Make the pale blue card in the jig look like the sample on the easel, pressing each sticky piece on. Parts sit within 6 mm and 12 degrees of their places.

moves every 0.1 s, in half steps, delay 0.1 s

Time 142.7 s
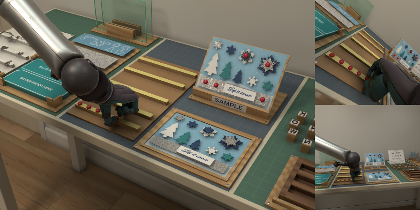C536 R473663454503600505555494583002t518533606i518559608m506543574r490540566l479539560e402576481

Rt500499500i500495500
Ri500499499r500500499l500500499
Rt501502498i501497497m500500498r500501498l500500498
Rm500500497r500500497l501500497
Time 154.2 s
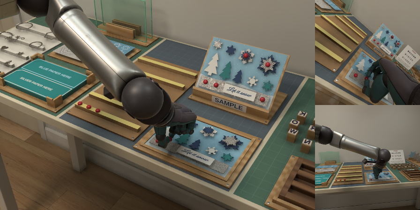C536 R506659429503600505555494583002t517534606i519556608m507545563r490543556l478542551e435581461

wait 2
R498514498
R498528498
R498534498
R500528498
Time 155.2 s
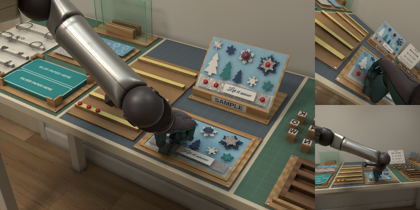C536 R506664429503600505555494583002t518534606i519556608m507545563r490543556l478542551e435583460

Rt500496501i500503500
Rt500494502i500505500
Rt500495501i499507500m500499505r500500503l501498502
Rt500496500i499504500m500499506r500499504l500499503
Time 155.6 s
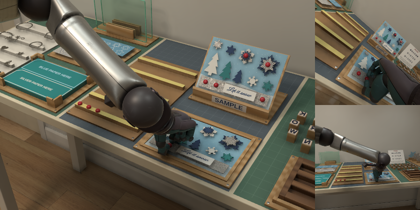C536 R506664429503600505555494583006t517531607i519559608m507545563r490543556l478542551e435583460

Rm500500506r500498507l500498505
R498496498m500500506r500499504e498508500
R498484500496500502500r500501503l500500502
R498474498493500505500m499499503r500500502l501500502
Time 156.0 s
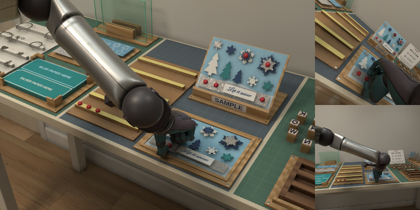C536 R506664429503600505555494583010t517528606i518564608m507544571r490541562l478539556e435584460

R490472485487500507500t500502500r500500502
R483480472487500509500m500500501
R481494472489500507500t500502500r500499501l500500502
R486506478r500499501
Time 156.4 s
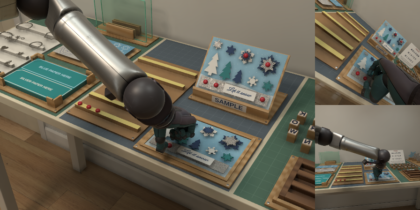C536 R504661427500600499555501584009t518529606i518564608m506543574r490541565l479539558e434583461

R493514489r500499501
R496516496
R498512498
hold
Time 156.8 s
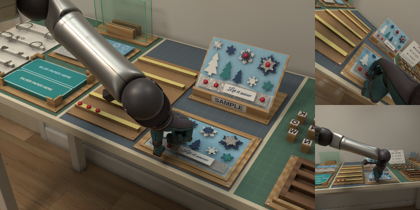C536 R503663425498600498555503583008t517530606i518563608m506544574r490540566l478539560e434584461

hold
hold
R496490498
R494474499i499502501e493494507
R481456512
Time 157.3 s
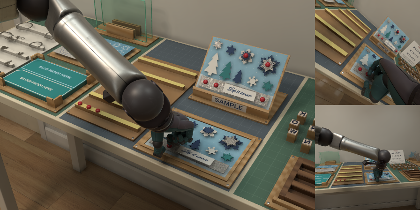C536 R503663425498600498555503583008t517530606i518563607m506544574r490540566l478539560e435584461

R465442528i500501500
R438440550502500498500
R416446570504500496500e417462566
R399458584506500497500i500499500e396460573
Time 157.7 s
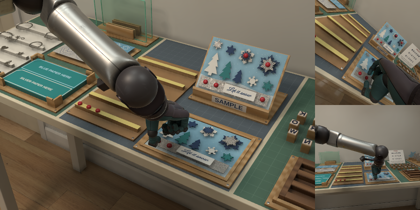C536 R500656428499600498555503583009t517530606i518565608m506544574r490540566l478539560e430580465

R390470591506500497500e382466572
R388482593506498497500e376466565
R386490592506498497500e367474558
R386502592506500497500
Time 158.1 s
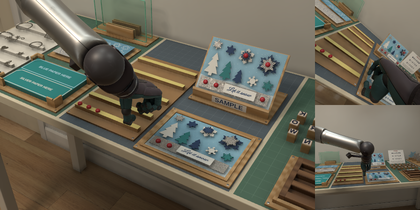C536 R483650444501600501555498584009t517530606i518564608m506544574r490540566l478539560e409573479

R388510593506500497500
R401518582
R418522568504500498500
R445518544
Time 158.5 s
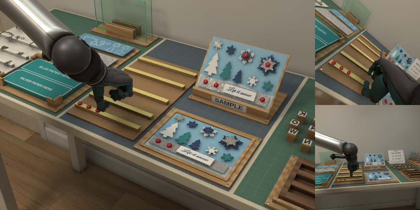C536 R468651456503600504555495584009t517530606i518564608m506544574r490540566l478539560e394570483

R467512525
R485506510
hold
hold
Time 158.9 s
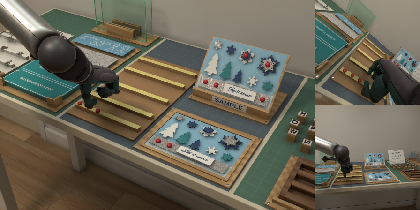C536 R461654462503600505555494583009t517530606i518564608m506544574r490540566l478539560e385569485

hold
hold
hold
R502500498
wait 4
R496524500
R492546503
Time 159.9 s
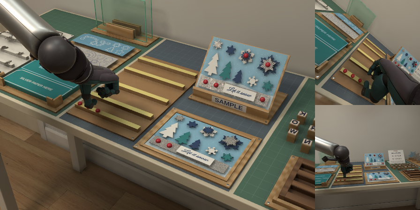C536 R461654462503600505555494583009t517530606i518564608m506544574r490540566l478539560e385569485

R490556503e498540498
R494548501
R496530500
hold
